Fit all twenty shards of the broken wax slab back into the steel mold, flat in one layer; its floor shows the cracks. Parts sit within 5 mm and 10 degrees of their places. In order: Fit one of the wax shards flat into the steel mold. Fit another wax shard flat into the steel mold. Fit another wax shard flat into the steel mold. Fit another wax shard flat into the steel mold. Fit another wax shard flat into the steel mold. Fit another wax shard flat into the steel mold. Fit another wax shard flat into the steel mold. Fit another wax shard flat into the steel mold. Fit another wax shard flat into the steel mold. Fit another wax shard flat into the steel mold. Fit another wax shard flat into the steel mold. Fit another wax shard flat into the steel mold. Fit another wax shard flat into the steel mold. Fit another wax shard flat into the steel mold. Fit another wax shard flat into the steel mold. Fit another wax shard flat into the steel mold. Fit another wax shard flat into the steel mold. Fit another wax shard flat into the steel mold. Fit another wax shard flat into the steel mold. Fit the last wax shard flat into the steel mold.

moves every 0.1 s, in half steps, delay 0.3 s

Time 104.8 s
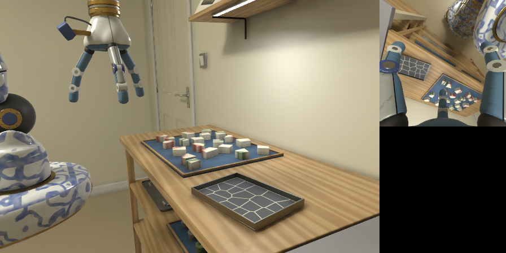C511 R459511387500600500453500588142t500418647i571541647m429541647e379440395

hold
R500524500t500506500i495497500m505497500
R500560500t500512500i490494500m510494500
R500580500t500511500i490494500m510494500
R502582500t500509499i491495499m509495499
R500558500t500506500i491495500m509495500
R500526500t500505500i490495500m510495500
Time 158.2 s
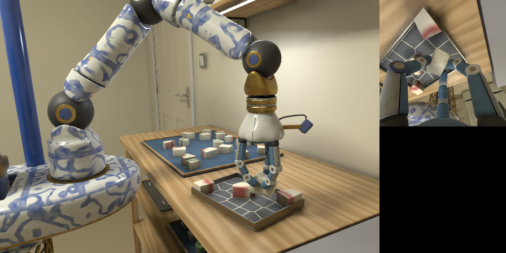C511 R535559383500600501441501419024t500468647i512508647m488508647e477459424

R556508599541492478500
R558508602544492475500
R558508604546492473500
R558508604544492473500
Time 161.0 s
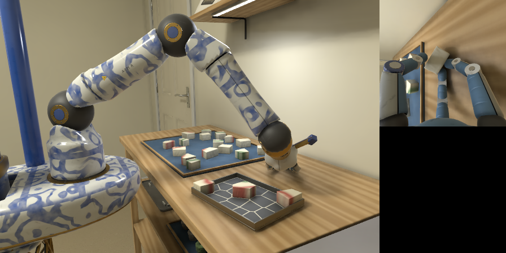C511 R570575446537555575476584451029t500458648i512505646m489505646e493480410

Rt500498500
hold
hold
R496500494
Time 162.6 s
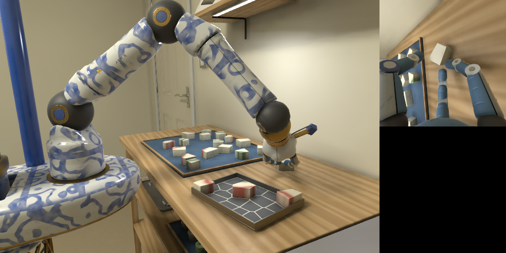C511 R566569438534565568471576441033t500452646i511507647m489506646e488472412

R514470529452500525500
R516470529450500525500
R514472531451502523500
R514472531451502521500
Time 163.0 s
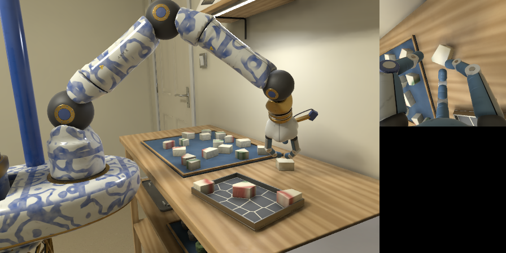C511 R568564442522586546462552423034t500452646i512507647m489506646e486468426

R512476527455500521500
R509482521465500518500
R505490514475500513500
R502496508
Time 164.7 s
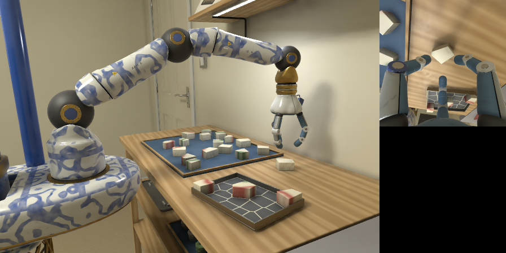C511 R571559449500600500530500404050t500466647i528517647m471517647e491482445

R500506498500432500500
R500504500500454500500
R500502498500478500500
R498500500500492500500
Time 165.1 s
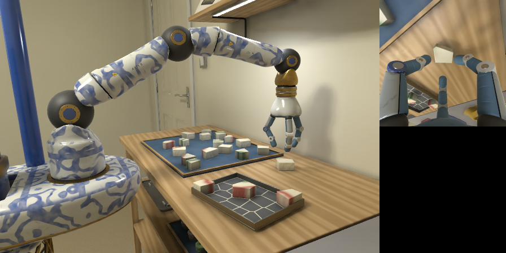C511 R571561449500600500579501438050t500466647i528517647m471517647e492481442

hold
R500500500
R500504500
R500520502
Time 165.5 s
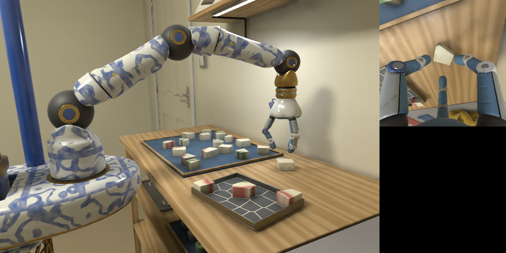C511 R571561448500600500593500463050t500466647i528517647m471517647e492481441

R498536504
R498538502
R498530502500498500500
R500528502
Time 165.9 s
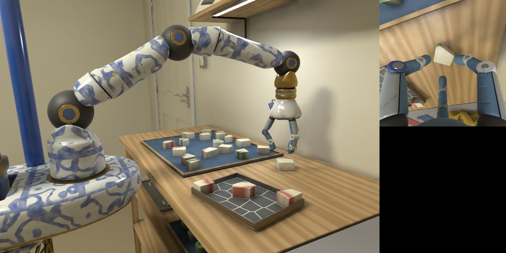C511 R571562449500600500593500463050t500466647i528517647m471517647e492481441

R500530500
R500522498
hold
hold
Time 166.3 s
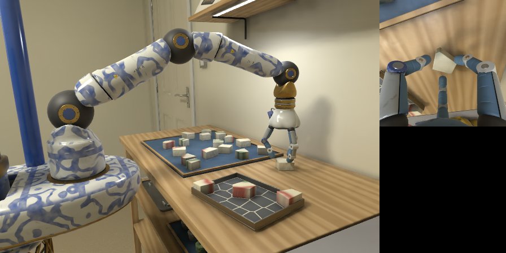C511 R571570449500600500593500464050t500466647i528517647m471517647e493484442

hold
Rt500505500i496497500m504498500
hold
Rt500505500i496497500m504498500
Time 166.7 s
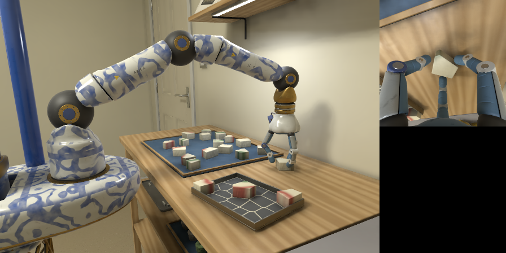C511 R571573449500600500593500464050t500466647i528517647m471517647e494485442

Rt500505500i496498500m504497500
Rt500505500i496498500m501499500
Rt500501499i498499499m502499499
Rt500504498i493496497m507496497
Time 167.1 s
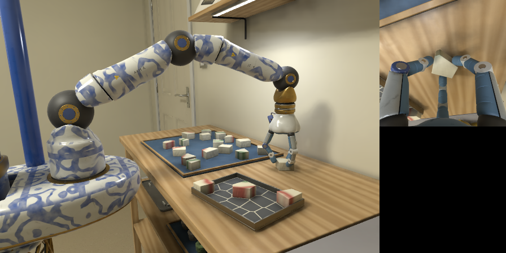C511 R571573449500600500593500464041t500472647i525514647m475515647e494485442

Rt500505497i491495496m510495496
R500494500
R498482500m509496497
R498466500t500505499
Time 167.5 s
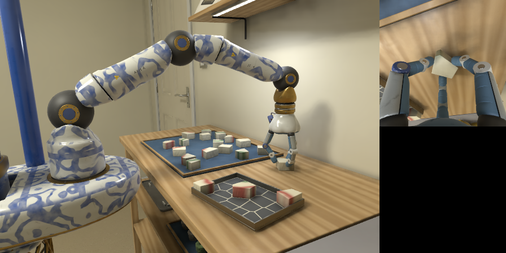C511 R571573449500600500593500464039t500473646i524513646m475514646e494485442

R500450500
R494450492502504500500
R484466473500510500500
R469476446500516500500
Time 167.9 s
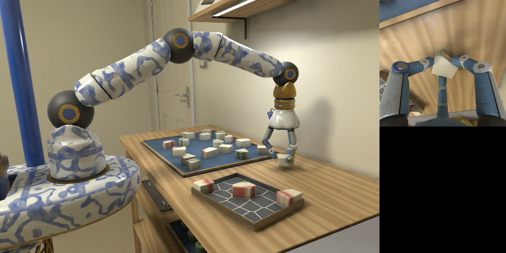C511 R571568449500600500593500464038t500474646i524513646m476514646e493483441

R454474423500524502500e465442482
R444474405500530502500e459438476
R438482396500534502500e460444470
R436492394500534502500
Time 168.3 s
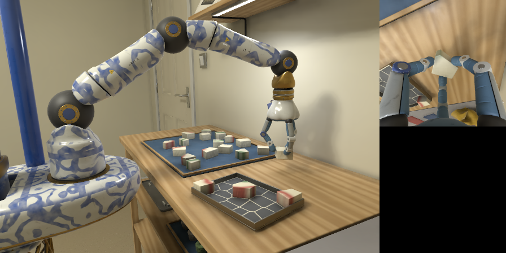C511 R568562444500600501591500458038t500474646i524513646m476514646e489476439

R438496394500534500500
R438498396498534500500
R438498394498534502500
R438500394500534502500
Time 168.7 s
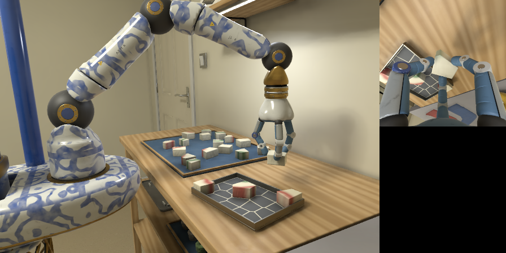C511 R554558420500600501577501436038t500474646i524513646m476514646e481464433

R438502396500532502500
R438504396498532502500
R442506402498532502500i491497497m509497497
R453504419500526500500
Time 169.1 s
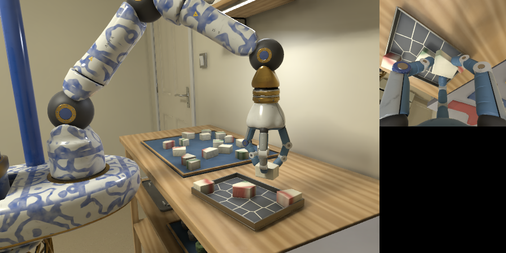C511 R541558398500600501559501419038t500474646i524513646m476514646e475457426

R463502440500520500500
R478500465500512502500
hold
R498498498
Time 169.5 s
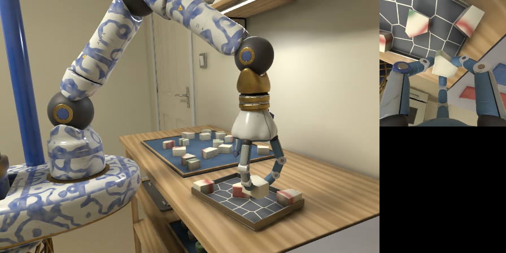C511 R530559379500600501541501409038t500474646i523513646m476514646e472455419

R500498500498500500500
hold
R500500500
R500508500500498500500
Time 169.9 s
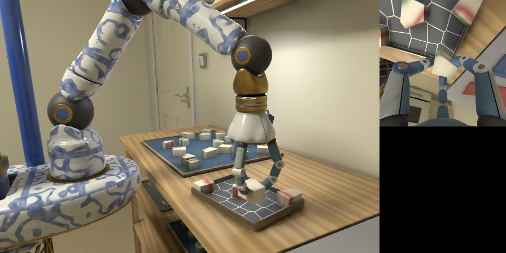C511 R528559376500600501538501407038t500474646i523513646m476514646e471455417

R500522502500496500500
R500534502
R500538502498498500500
R500534500
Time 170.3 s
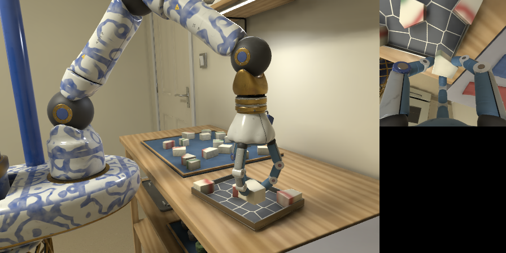C511 R528560376500600500539500408038t500474646i523513646m476514646e471455417

R500524500500500500500
R500518498
R498516496
R498514496
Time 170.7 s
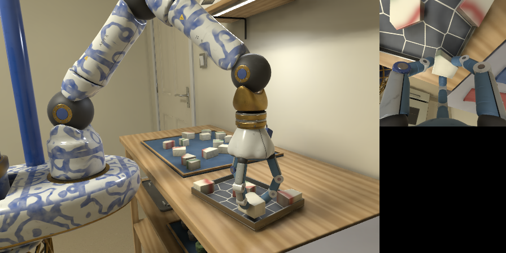C511 R528568377499600499540500408038t500474646i523513646m476514646e475457417

R498510496
hold
R500502500
hold
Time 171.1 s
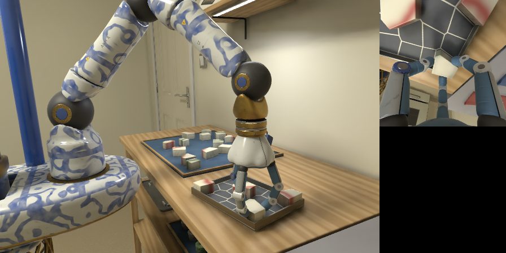C511 R528571376499600500540500408038t500474646i523513646m476514646e476459416

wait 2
Rt500502499i495499499m505498499
Rt500499500i499500500m501500500
Ri501500500m499500500
Rt500499500i501501500m499501500
Rt500498500i502501500m498501500
Rt500497500i502502500m498502500
hold
Rt500498500m499500500
R500496500t500498500
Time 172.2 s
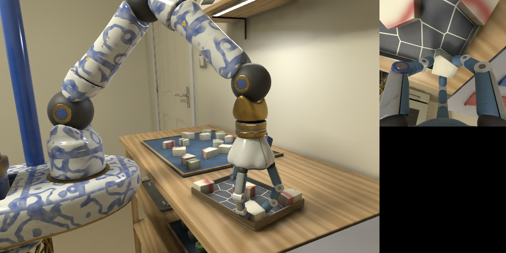C511 R528572376500600500540500408041t500472646i525514647m474515647e477459416

R500494500i501500500
R500482500
R500464500
R500462500
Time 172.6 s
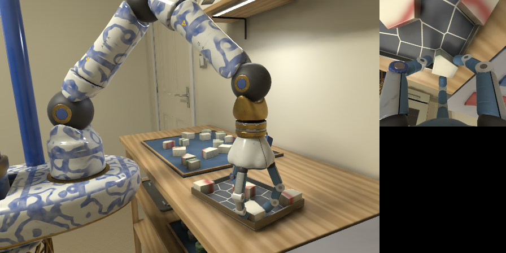C511 R528571376500600500540500408047t500469646i527516647m472516647e477459416

R500478500
R500494500
hold
hold
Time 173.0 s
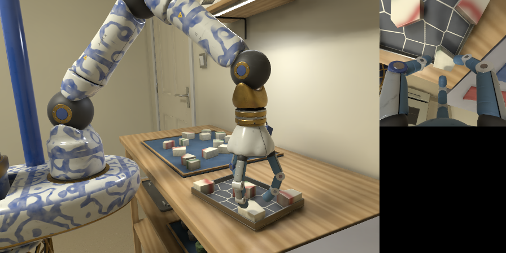C511 R528566376500600500540500408048t500468646i528516647m472516647e474457417

R497500522500496500500t500498500i501501500m499501500
R493498548500490500500
R487496583500484500500
R484494607500478500500
R481492623500476500500
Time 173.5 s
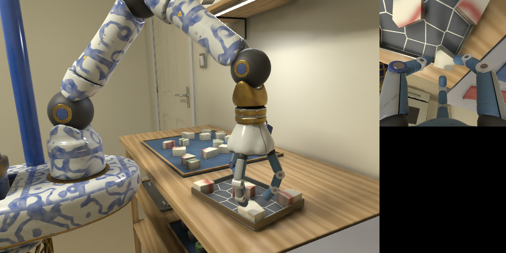C511 R528565377500600500540500409048t500468646i528516647m472516647e473456417

R480492627502476502500
R480494629502474502500
R480494627502474500500
R480496629502474500500
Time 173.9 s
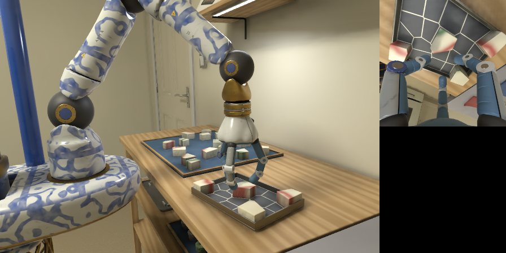C511 R524564398500600499553499415050t500466646i529516647m471517647e466451425

R480498629502474502500
R480498629502474502500
R478500629502474500500
R478500627502476500500
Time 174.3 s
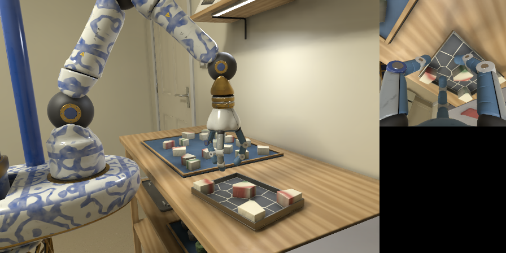C511 R520563421500600499566500425051t500466646i529516647m471517647e458447433

R480500629502474500500
R483500625502474500500
R480500629502474500500
R478498629502476500500
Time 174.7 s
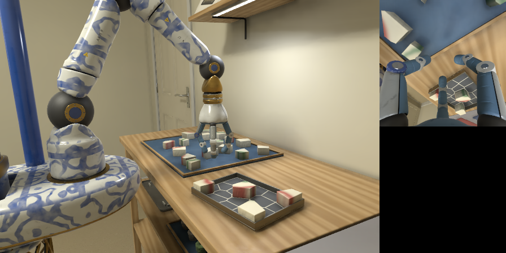C511 R515563452500600500580500440051t500466646i529516647m471517647e454447441

R480498629502474500500
R480500627502474500500
R480500627502474500500
R480500627502474500500
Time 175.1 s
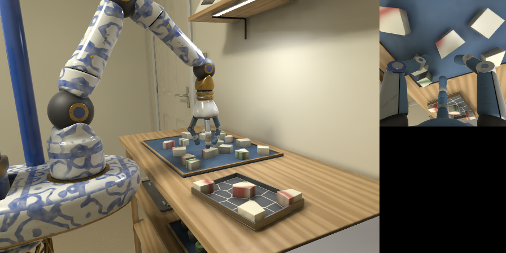C511 R512563475499600500589500454051t500466646i529516647m471517647e454450450

R480500627502476498500
R480504629502474498500
R480508627502474498500
R480510627502474500500
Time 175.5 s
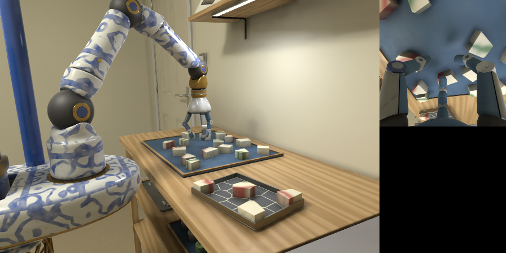C511 R507562502499600500596501472051t500466646i529516647m471517647e455456461

R480510627502474500500
R481510621502476498500
R481510613502478498500
R487508587502482500500
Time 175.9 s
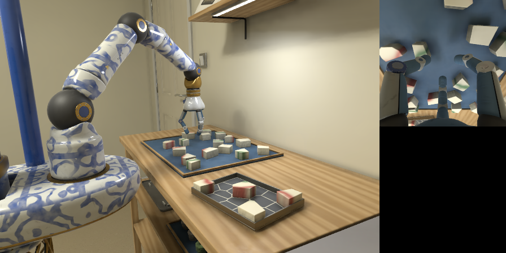C511 R503564528500600500599500490051t500466646i529516647m471517647e456467474

R492506560504488500500
R498502528504494498500
R500500508502498498500
hold
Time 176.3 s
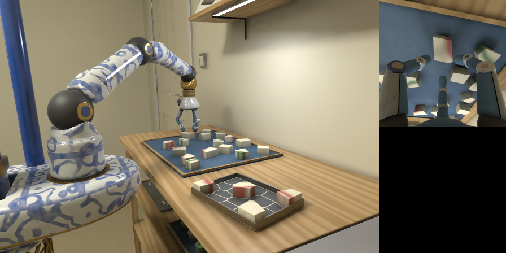C511 R498566553499600500600501507051t500466646i529516647m471517647e458483487

hold
hold
hold
R494502498500498500500
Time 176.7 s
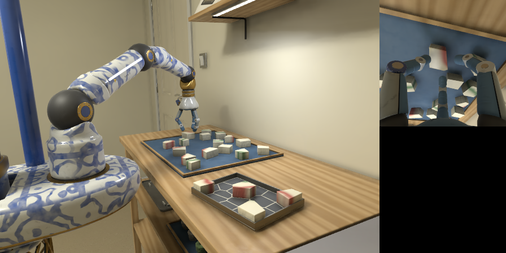C511 R498566558500600501599500510051t500466646i529516647m471517647e458486489

R488504495498496500500
R488504493
R494506496
R498518498
R498528498
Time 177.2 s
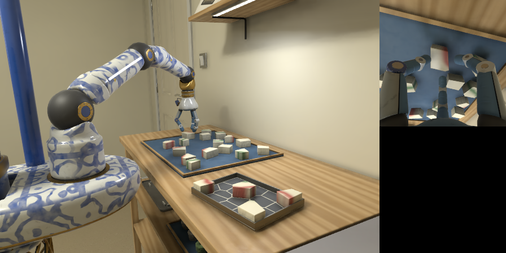C511 R497567558500600500599500512051t500466646i529516647m471517647e457485489

R500522500
hold
hold
hold
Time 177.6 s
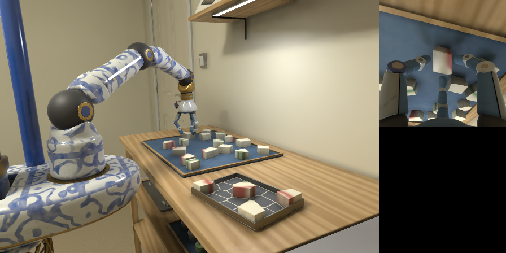C511 R496571557500600500599500512051t500466646i529516647m471517647e457486489

Rt500504500i495497500m504498500
hold
Rt500504500i495497500m504498500
Rt500504500i495497500m504498500
Rt500499500i499500500m504497500
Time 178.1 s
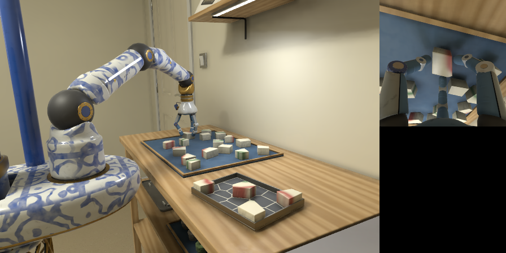C511 R496572557500600500599500512046t500468646i527515647m473516647e457486489

Rt500502499i496498498m503498499
Rt500506498i492495496m507496497
Rt500508498i491494496m507496497
R500492500i492495497
R500482500
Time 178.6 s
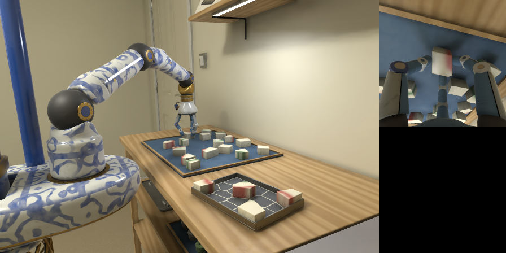C511 R496571557500600500599500512041t500469647i524514647m476514647e457486489

R498466498i493494497
R500450498
R501452488
R504470466500500502500
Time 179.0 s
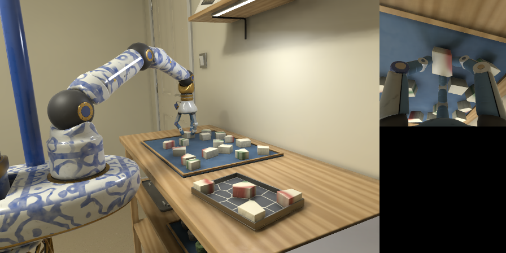C511 R496571557500600500599500512039t500471646i523514646m477513646e457486489

R508484436
R512484403
R511480380
R512480370i494493498
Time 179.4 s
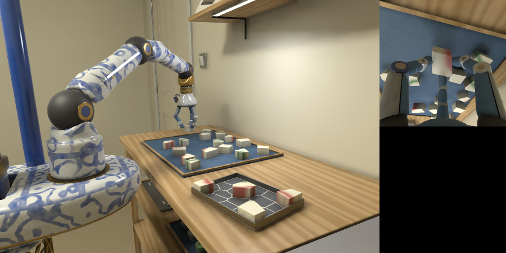C511 R496562554500600500599500512039t500471646i523514646m477513646e456480486

R514484369498498500500
R514486369
R514490371
R514496367498500502500
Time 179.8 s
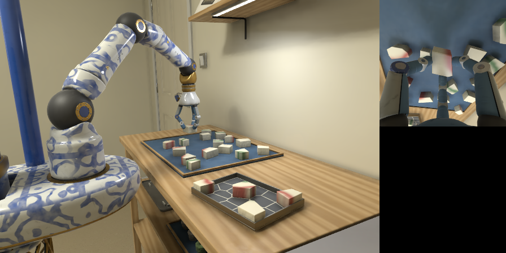C511 R498558532500600501599500512039t500471646i523513646m477513646e454463471

R514500369
R514500371
R514498371
R514498371498498502500i492493496m504497498
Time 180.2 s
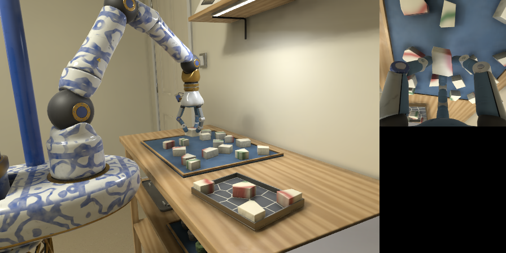C511 R501557504500600501599500514039t500471646i524513647m478513646e451451455

R514500369
R514500369
R514500369498500500500
R514500371
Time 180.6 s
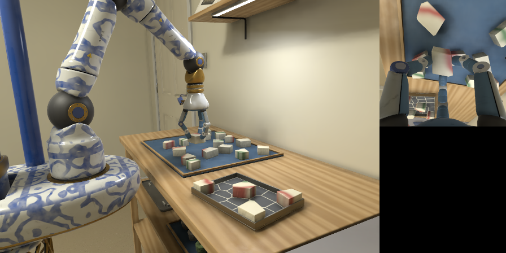C511 R504556481500600501599500514039t500471646i524513647m478513646e448445442

R514500369
R514502371498498500500
R514506369
R514510369
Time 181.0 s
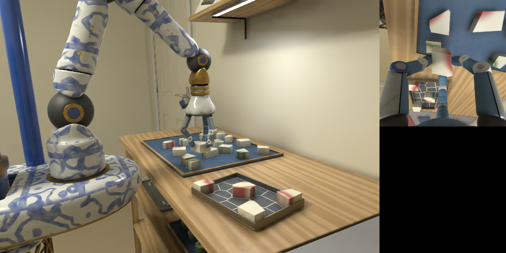C511 R507557450500600501599500515039t500470647i523513647m477513646e446443433

R514510373
R513508377
R510506394498498500500i493493497m503497499
R509504422
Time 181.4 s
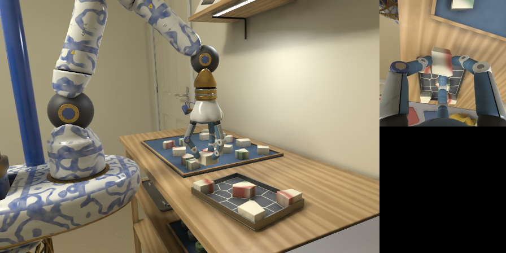C511 R509558427500600501599500516039t500470647i523513647m477513646e448443426

R507500454
R503500482
hold
hold
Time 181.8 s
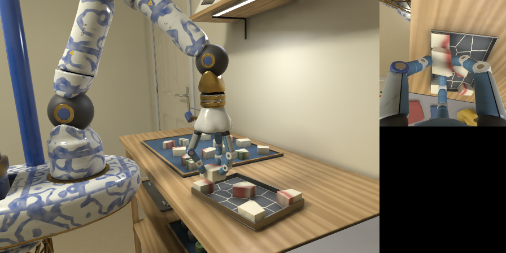C511 R512559402500600501599500517039t500470647i523513647m477512646e453444421

hold
R500510498500504502500
R500520498502508502500e522510507
R502522498502506502500e522510507
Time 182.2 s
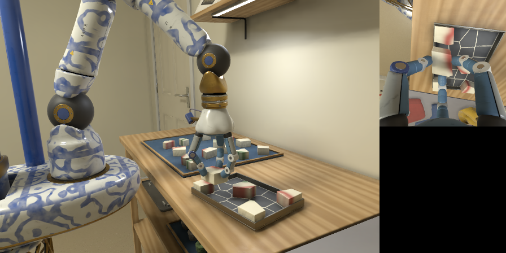C511 R512560399500600501599500517039t500470647i523513647m477512646e454445420

R502518500e514508503
R500514500t500507497m503499499e510506499
R500512500
R500514500
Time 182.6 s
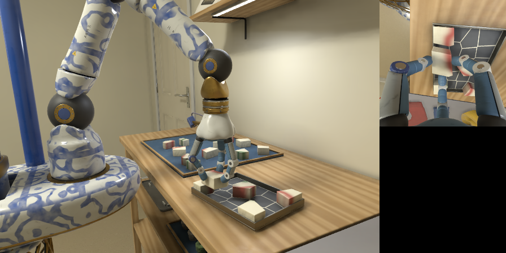C511 R513563399498600501599502513039t500470647i523513647m477512646e457446421

R500518500
R500518500
R498516500
R496516502
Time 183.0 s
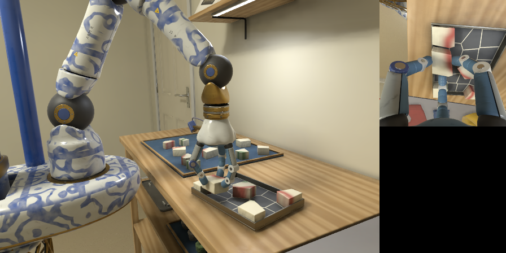C511 R513566399498600501599502513039t500470646i523513647m477513646e459447421

R494516502
R496512502
R498508500
hold
